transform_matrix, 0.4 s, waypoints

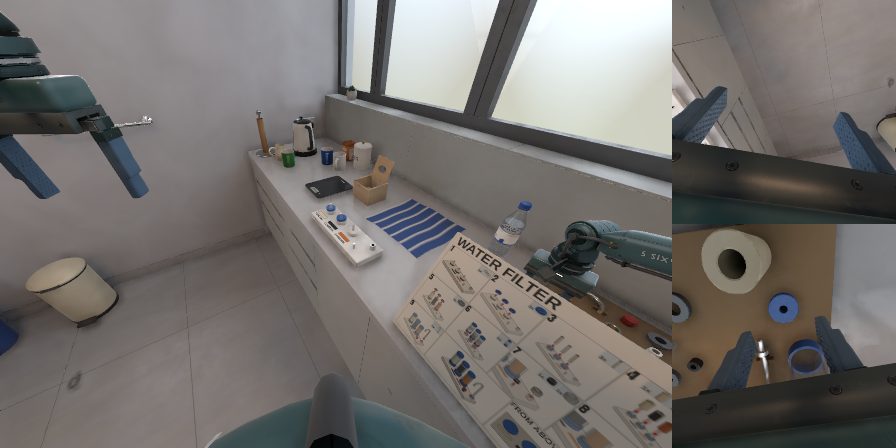R 450 -526 97, 0 -1 -100, 79 61 -1, 62. L 379 317 461, 0 0 -100, 0 100 0, 110. Base. Camera 115 -1 604, 79 -1 -62, -1 -100 0
right matrix: -0.607 0.795 -0.002 0.450 0.795 0.607 -0.007 -0.526 -0.005 -0.006 -1.000 0.097; gripper: 0.062
left matrix: -1.000 0.000 0.001 0.379 0.000 1.000 -0.001 0.317 -0.001 -0.001 -1.000 0.461; gripper: 0.110
base: 0.000 0.000 0.000

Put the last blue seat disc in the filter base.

right matrix: -0.613 0.790 -0.004 0.450 0.790 0.613 0.000 -0.527 0.003 -0.003 -1.000 0.022
left matrix: -1.000 0.000 0.001 0.379 0.000 1.000 -0.001 0.316 -0.001 -0.001 -1.000 0.461
